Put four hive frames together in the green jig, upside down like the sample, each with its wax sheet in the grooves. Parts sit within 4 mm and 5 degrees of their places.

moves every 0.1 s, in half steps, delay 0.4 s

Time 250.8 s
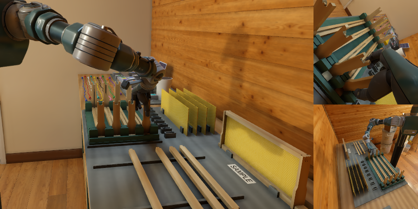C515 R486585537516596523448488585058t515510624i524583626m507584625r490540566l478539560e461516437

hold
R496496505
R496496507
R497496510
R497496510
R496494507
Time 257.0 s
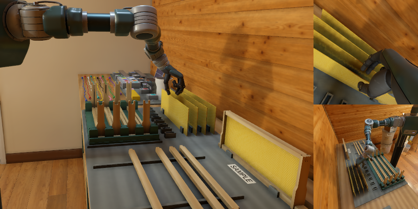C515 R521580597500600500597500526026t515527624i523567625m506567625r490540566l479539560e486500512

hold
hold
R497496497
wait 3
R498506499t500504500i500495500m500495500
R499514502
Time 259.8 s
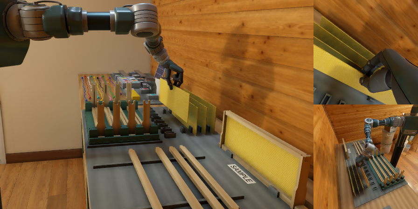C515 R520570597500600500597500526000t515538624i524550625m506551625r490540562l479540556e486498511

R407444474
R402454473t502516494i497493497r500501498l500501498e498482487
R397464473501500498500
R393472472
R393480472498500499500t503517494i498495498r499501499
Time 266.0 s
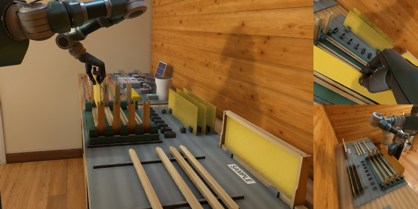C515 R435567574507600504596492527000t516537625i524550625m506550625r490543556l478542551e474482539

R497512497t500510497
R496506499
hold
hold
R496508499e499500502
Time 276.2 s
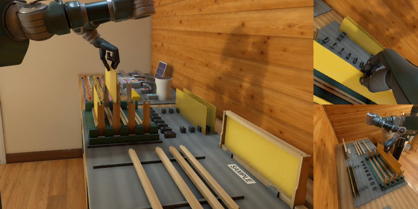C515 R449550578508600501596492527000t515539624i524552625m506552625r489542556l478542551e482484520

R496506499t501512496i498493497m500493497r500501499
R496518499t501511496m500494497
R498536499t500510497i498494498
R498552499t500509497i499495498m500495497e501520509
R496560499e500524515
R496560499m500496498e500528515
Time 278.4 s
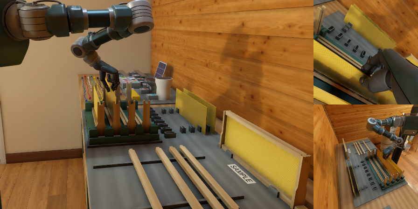C515 R449574578508600501596492527000t515538624i524552625m507552625r490543557l478542551e482495527

R498508499
hold
hold
hold
Rt500504499i499498499m500498499
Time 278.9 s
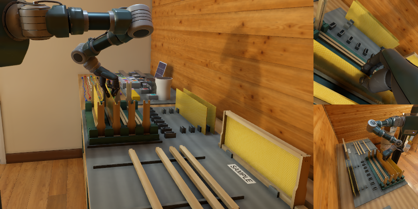C515 R449581578508600501596492527000t515538624i524552625m507552625r490543557l478542551e482499529

R496498499t500499500i500499500m500499500
Ri500501500m500501500
Rt500498500i500502500m500502500
Rt500498500i500503500m500503500
Rt500497500i500503500m500503500
Rt500492500i500510500m500511500r500499502l501498502
R498498499t500490500i500512500m500513500r500498506l500499502
R498488499t500493500r500499504l501498505e501486496
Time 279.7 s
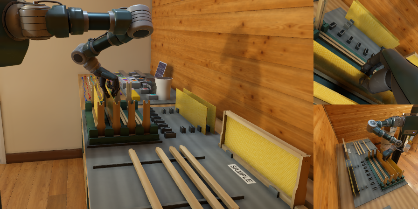C515 R449581578508600501596492527001t515536624i524553625m507553626r490543557l478542551e482499529

R498476499r500497504l500500504
R498460499r500498503l500499503
R506452500r500499503l500500502
R525462506r500500502
R547484511499500502500r500500502l501500502
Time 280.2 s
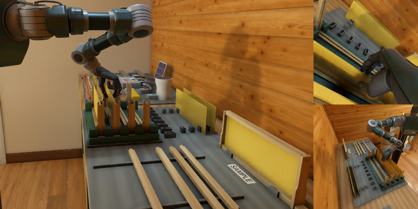C515 R449580578508600501596492527024t515527624i524565625m507566626r490541561l478540554e482498529

R572498519r500500502e515494446
R591504523499502502500e513496445
R599506525499502502500r500501501l500500501e513502447
R601506526e511506453
R603506527499500502500
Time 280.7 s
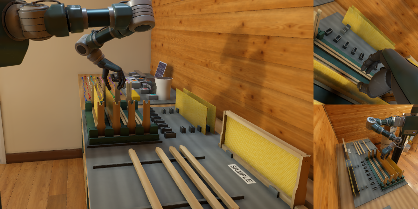C515 R456572580507600501596493527026t515526624i524567625m507568626r490539565l478540558e484494519

R603506527e505518470
R603506527501500503500e504520480
R603504527
R603504527501502503500
R601506526
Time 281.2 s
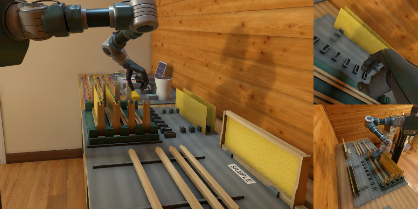C515 R481573587505600500596495527026t515526624i524567625m507568626r490540566l478540559e486494510

R600504528
R600502528500500500500e494504538
R598504527499500502500
R592502527501500503500
R577506523
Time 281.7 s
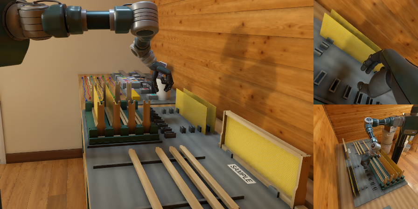C515 R509575594502600500597498526026t515526624i524567625m507568626r490540566l478540559e487498509

R558510516
R530514510500500500500
R510518503
R500512500
hold
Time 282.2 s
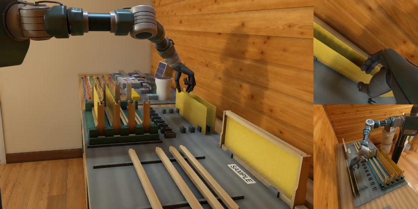C515 R536577601500600500597500526026t515526624i524567625m507568626r490540566l478540559e485500519

R496498499
hold
R496500499t500502500i500498500m499496500
R498506499t500504500i500496500m499494500
R500512500t500504500i500496500m500494500
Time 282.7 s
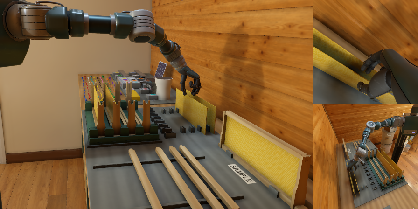C515 R541580602500600500597500526026t515526624i524567625m507568626r490540566l478540559e484503524

R500522500t500504500i500496500m500494499
R500530500t500504500i500495500m500494499
R498526499m500495500
R496516499t500504500i500495500m500496500
R497508497t500504500i500495500m500496500
Rt500504500i500495500m500495500
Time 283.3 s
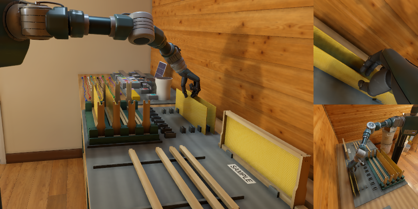C515 R541584603500600500597500526015t515531624i524562625m506560625r490540566l478540559e483505525

Rt500504500i500495500m500495500
Rt500504500i500495500
Rt500501500i500499500m500499500
R494496498t500506498i499498499m500497498r500500499l501500499
R494488498t501512496i498496498m499495497r500500497l501500497e497492501
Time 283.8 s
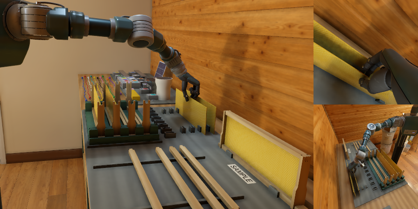C515 R542588603500600500597500526003t515536624i524555625m506553625r490540566l478540559e482508526

R497476497t501515494i498494497m499493496e500488500
R497454497r500500497e502480492
R489440494i499494498m500492496r500500497l500500498e507474483
R471434491i499494498l500500498e509468473
R450438486501500498500r500500497l500500498
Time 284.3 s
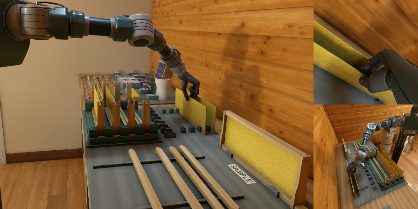C515 R542586603500600500597500526000t515538624i523552625m506552625r490540565l479540558e483507526

R432436482i498493497r500500497l500501498
R421436479501500498500
R417434478501500498500r500501497l500501498
R415436477
R415438477501500498500e502476469
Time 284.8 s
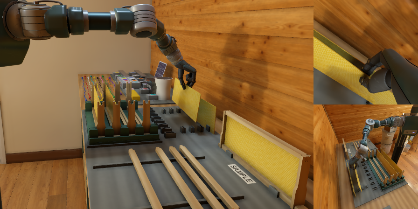C515 R535572601501600500597499526000t515539624i524552625m507551625r490540560l479540555e485499519

R413440476r500501499l500501498
R411442476
R407446474498498499500
R405452476499498497500i499494498r499501499
R403458475
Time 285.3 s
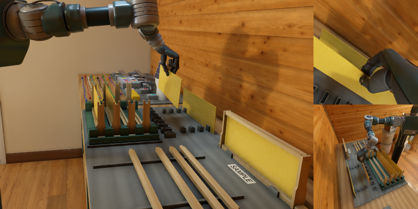C515 R513555595503600502597496526000t515539624i523552625m507551625r490541557l478541552e486492506

R399468474500500500500e497484503
R397476473501500498500e494478511
R399488474
R405500476498500499500
R422508481498500499500
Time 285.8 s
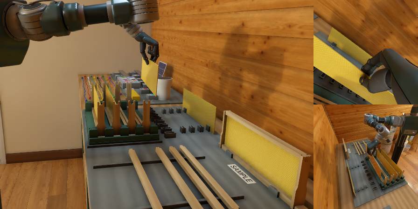C515 R489542589505600502596495527000t515539624i523552625m507551625r490542556l478542551e486488501

R443512488
R464516493
R483518495
hold
R496502499
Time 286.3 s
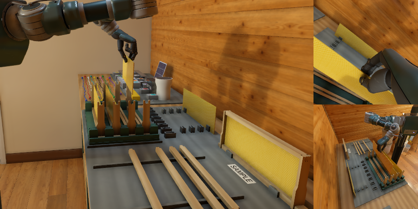C515 R466541583507600502596492527000t515539624i523552625m507551625r490542556l478542551e485484507

Rt501513496m498492496r500501500
hold
R496500499
R496500499501498498500
R496500499501494496500
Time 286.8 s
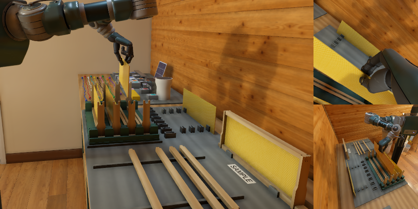C515 R464544582507600502596493527000t515539624i523552625m507551625r490542556l478542551e485485509

R494500498502494494500
R494502500502494494500
R494504500501494496500
R496506499
R498504499
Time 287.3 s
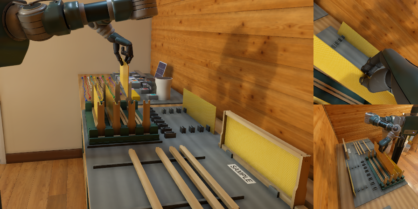C515 R463544582508600502595491529000t515539624i523552625m505551625r490543556l478542551e485485509

hold
hold
hold
R496500499500498500500t500513495
R497500497499496502500
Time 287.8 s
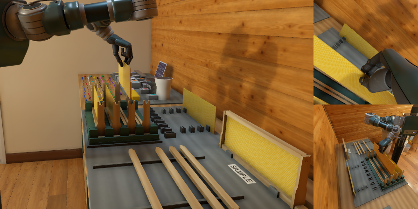C515 R463546583510599503594489532000t515539624i523552625m505551625r490543556l478542551e485486509

R497502497499496502500
R496500499502496501500
hold
hold
R499506497
R499512497
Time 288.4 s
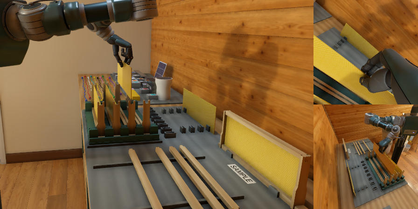C515 R463546582509600503594490534000t515539624i523552625m505551625r490543556l478542551e485486508

R497516497
R495516496
R496514499
R496512499e500500500
hold
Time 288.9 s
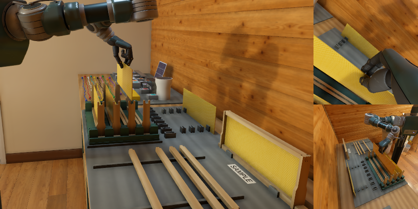C515 R463547582509599504593490535000t515539624i523552625m505551625r490543556l478542551e486487508

R496500499
hold
hold
R498508499t499511496i499495498m501494497
R498518499t499509497
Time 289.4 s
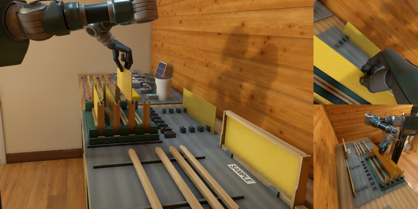C515 R463551582509600504593490535000t515539624i523552625m505551625r490543556l478542551e486488508

R496536499i499496498m500495497
R496550499t499508497
R496560499
R498560499t499507498m500495498e500520513
R498552499500500500500i500497499m500496498e497514516
R496538499
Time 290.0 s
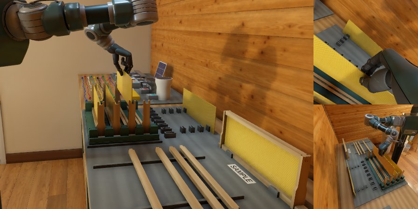C515 R463557582509600504593490535000t515538624i523552625m506551625r490543556l478542551e486489509

R496526499
R496518499500500500500t499507498
R496512499
R496510499
R498506499l500500501
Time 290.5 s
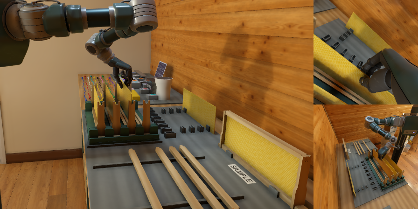C515 R463571582509600504593491535000t515538624i524553625m506551625r490543556l478542551e486494513

hold
hold
hold
R496506499
R496516499
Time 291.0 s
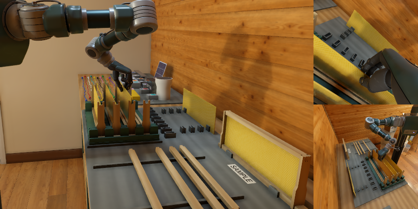C515 R463574582509600503593491535000t515538624i524553625m506551625r490543556l478542551e486496515

R496526499
R496528499
R498524499
R498518499
hold
R497502497
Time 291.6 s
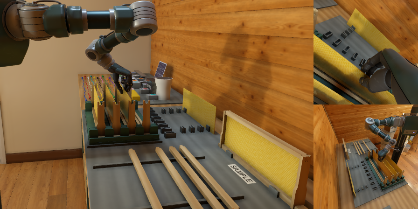C515 R463577582509600503593491535000t515538624i524553625m506551625r490543556l478542551e486497516

hold
hold
R496498499t499505498i499498499m500497498
Rt500502500i500499500m500499500
Rt500499500i500501500m500501500
